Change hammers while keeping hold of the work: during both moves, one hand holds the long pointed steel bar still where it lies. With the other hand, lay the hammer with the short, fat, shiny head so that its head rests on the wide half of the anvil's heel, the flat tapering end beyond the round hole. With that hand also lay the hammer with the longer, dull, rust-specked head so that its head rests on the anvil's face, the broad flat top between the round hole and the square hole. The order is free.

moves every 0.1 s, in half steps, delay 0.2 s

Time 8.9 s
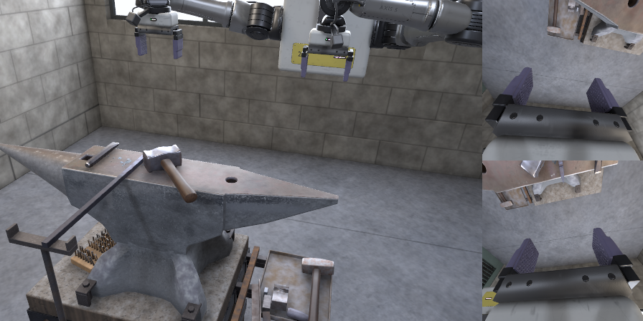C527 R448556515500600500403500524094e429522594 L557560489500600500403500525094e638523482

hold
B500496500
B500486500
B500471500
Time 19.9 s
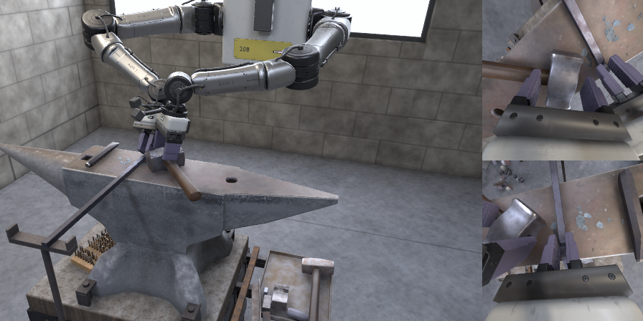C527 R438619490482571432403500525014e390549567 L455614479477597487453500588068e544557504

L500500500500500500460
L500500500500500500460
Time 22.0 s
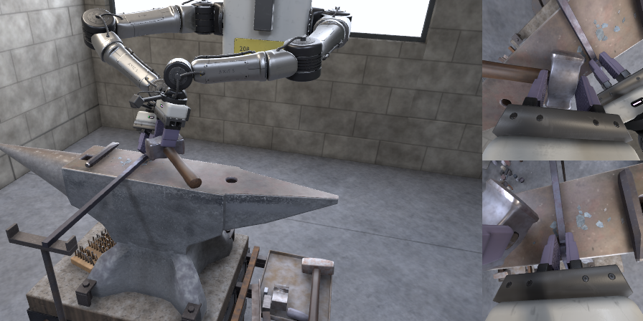C527 R438619491482571432403500525014e390548567 L455605480477597488453500588049e545551502

L499490498497500499500
hold
L501490497
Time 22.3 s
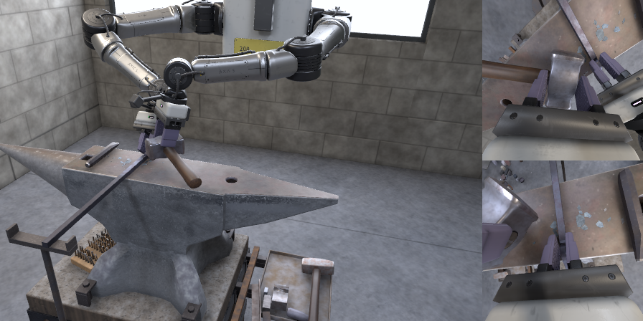C527 R438619491482571432403500525014e390548567 L455605479477597488453500588049e544551502

L520490491498504501500
L543488484498510501500
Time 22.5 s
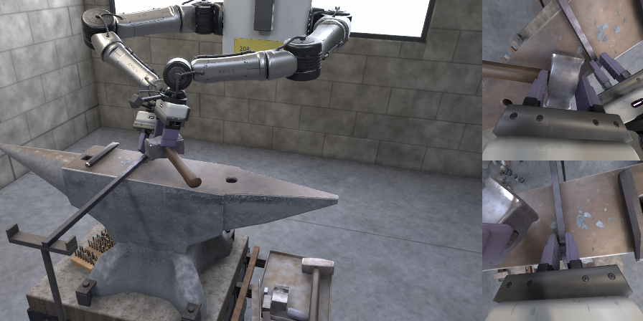C527 R438619491482571432403500525014e390548567 L455605479478597487453501588049e544551503

L573488475500514500500
L590488468500518500500
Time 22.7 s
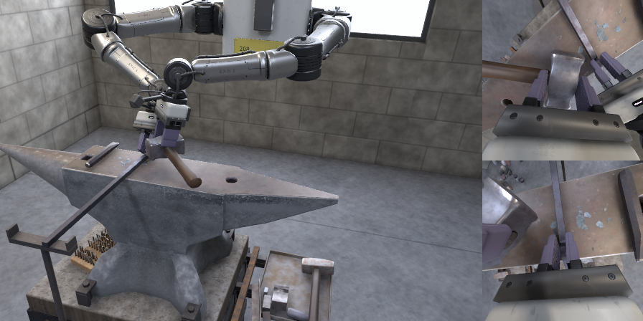C527 R438619491482571432403500525014e390548567 L456605479477597487454500589049e546551502

L599488465500522500500
L604488465500522500500
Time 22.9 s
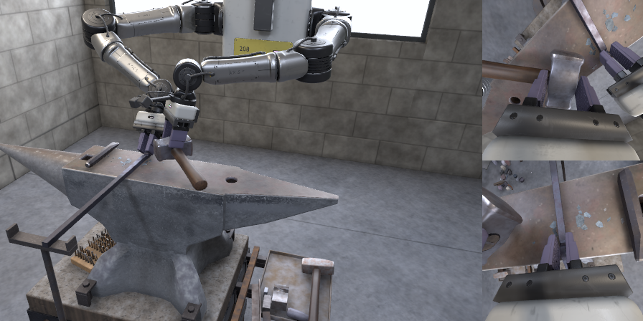C527 R438619491482571432403500525014e390548567 L460604477476596488457501590049e553552499

L604488465499522498500e599496486
L604490465499522498500e595490491
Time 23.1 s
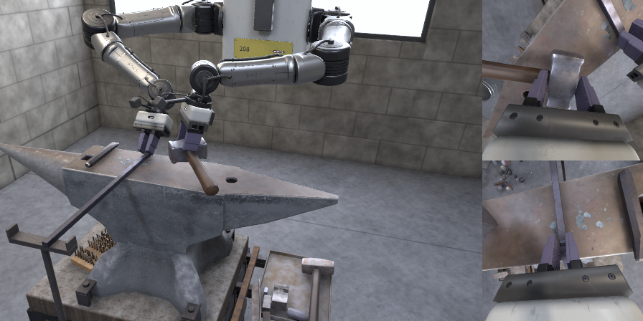C527 R438619491482571432403500525014e390548567 L473604473475597491466500594049e564552496

L604488465498522501500e593494496
L606488464498522501500e593492500
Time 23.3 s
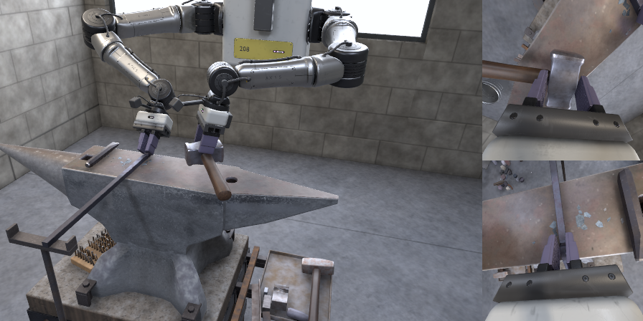C527 R438619491482571432403500525014e390548567 L484604470475597493473500596049e574552495

L606486464500522500500e587496506
L601490464500522500500e576496507
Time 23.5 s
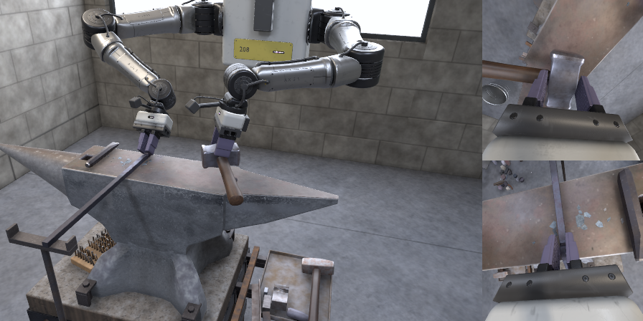C527 R438619491482571432403500525014e390548567 L495604466475597495482500598049e584552494

L575508474498516501500e554504508
L545534483497508499500e528514506
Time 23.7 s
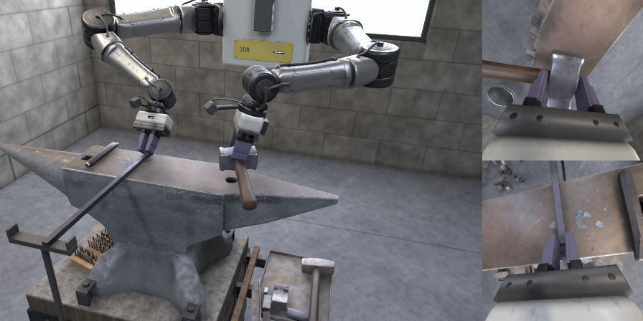C527 R438619491482571432403500525014e390548567 L506604463474597498490500600049e593552495

L517534493500504500500e509518504
L504522495e501514502
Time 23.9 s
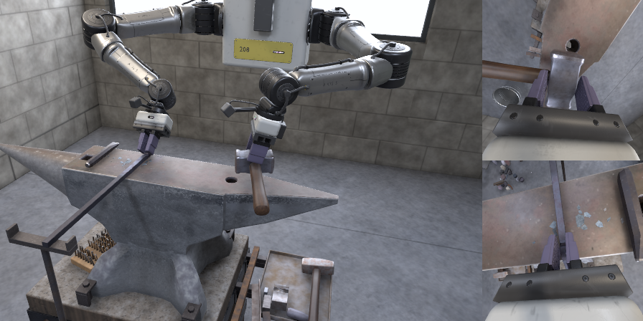C527 R438619491482571432403500525014e390548567 L515605460474597499497500600049e600552496

L501508497498500501500e500504500
L499514498498500501519e500502500
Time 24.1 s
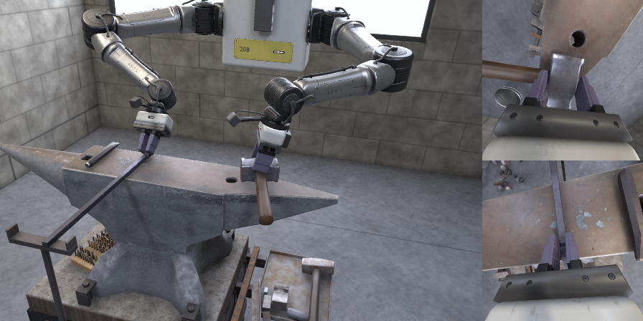C527 R439619491482571432403500525014e390548567 L517609459475597499498500600049e601555496

hold
L501498497
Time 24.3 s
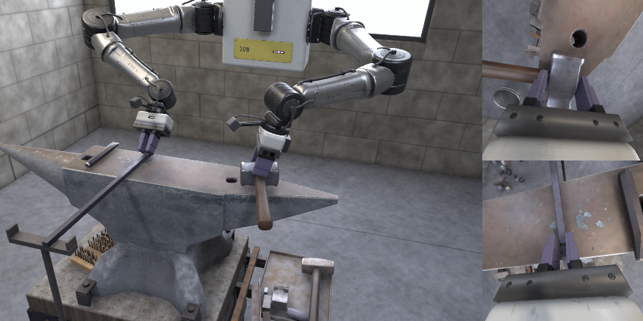C527 R439619491482571432403500525014e390548567 L517612459474597500499500600049e601556496

hold
hold
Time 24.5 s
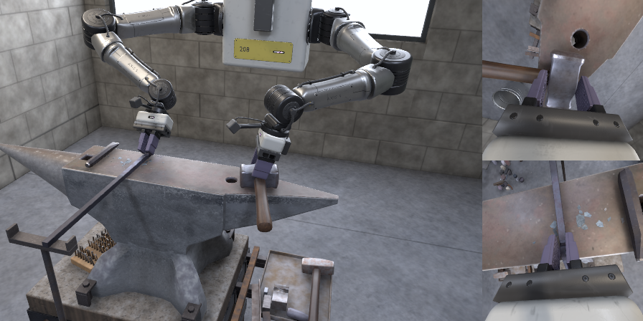C527 R439619491482571432403500525014e390548567 L517613459474596499499500600054e601556496

L501504502
hold
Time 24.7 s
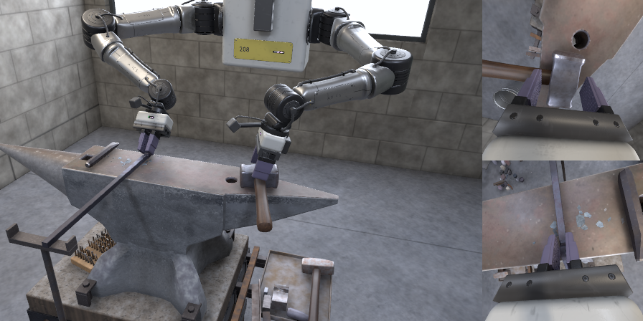C527 R438619491482571432403500525014e390548567 L517613459474596499499500600068e601556496

hold
hold
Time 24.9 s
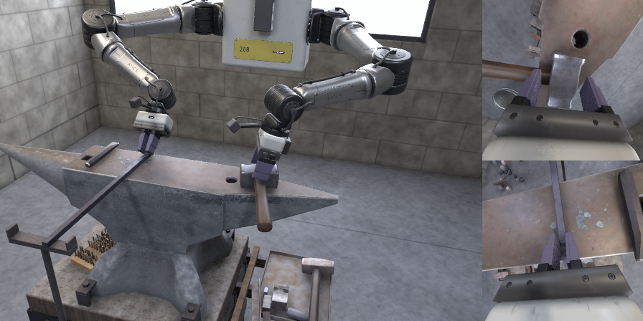C527 R438619491482571432403500525014e390548567 L517613459474596499499500600068e601556496

hold
hold
L501500502
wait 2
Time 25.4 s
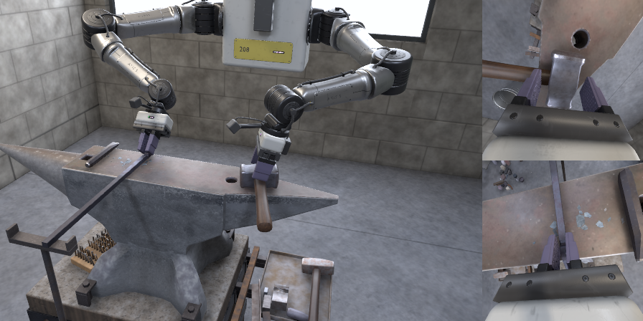C527 R438619491482571432403500525014e390548567 L517613459474597499499500600068e601556496

hold
L505472502
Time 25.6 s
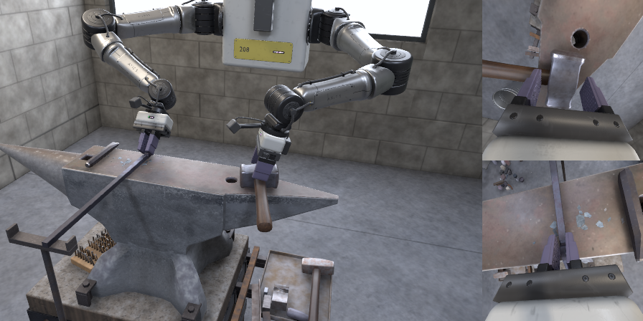C527 R438619491482571432403500525014e390548567 L517614459474597499499500600068e601556496

L514446504500500500492
L542448519499502498500
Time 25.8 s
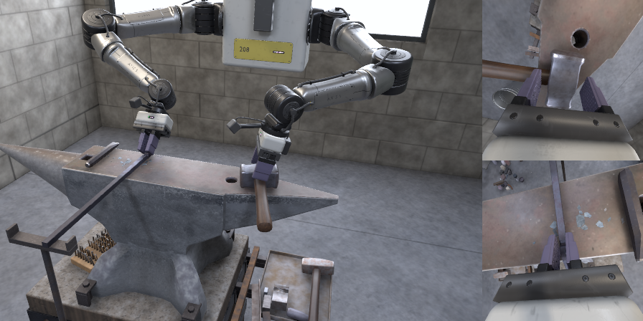C527 R438619491482571432403500525014e390548567 L518613459474597500499500600068e601556496

L569474540
L587494553501504497500
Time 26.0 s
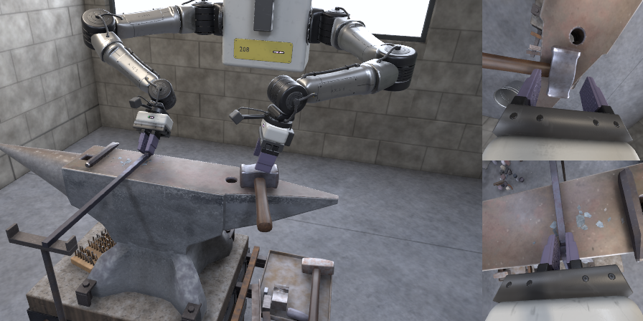C527 R438619491482571432403500525014e390548567 L520606460474597499499500600068e603554496

L590506559501506497500
L590512559500506496500e590494541
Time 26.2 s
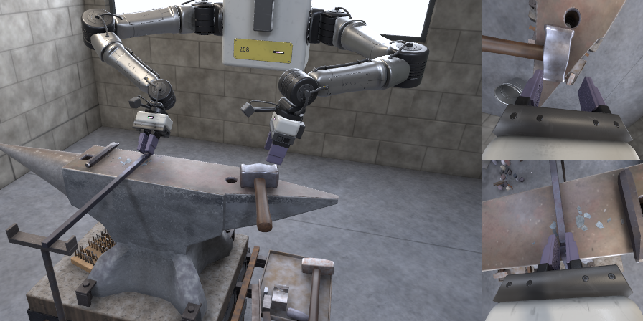C527 R438619491482571432403500525014e390548567 L528605465475597499500501600060e611552498

L592516558500506496500e588492546
L590524554500506496500e580498548
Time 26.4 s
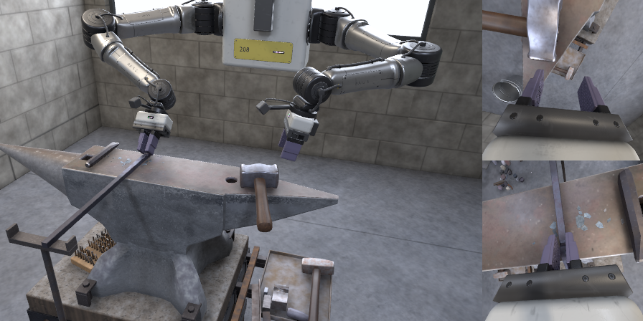C527 R438619491482571432403500525014e390548567 L538605471476597499502501600060e621552502

L586538552500506496500e575506551
L578554549500506496500
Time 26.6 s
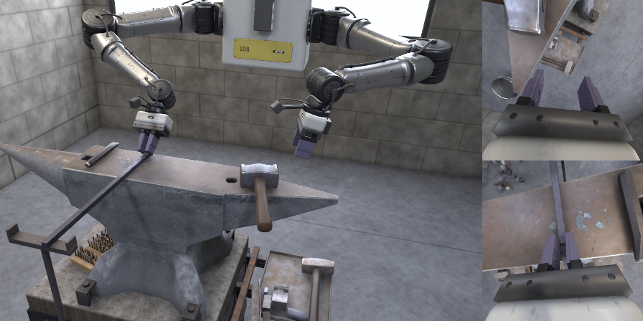C527 R438619491482571432403500525014e390548567 L547607477477597500504501600060e630551507

L568568543500506496500
L555582532500506496500
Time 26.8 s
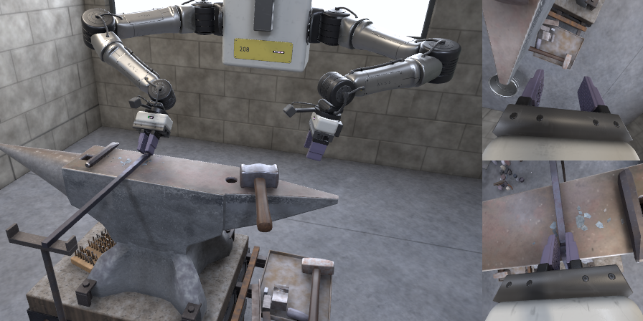C527 R438619491482571432403500525014e390548567 L556612482479598500506502600060e639551512

L544594524500506496500
L531600515500506496500
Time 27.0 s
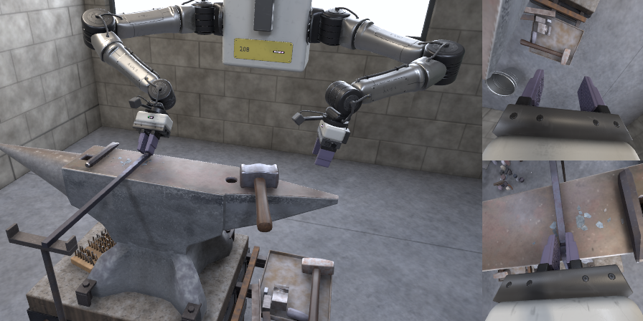C527 R438619491482571432403500525014e390548567 L563619486480598500508502600060e644553517

L521604509e488536499
L514606506499504498500
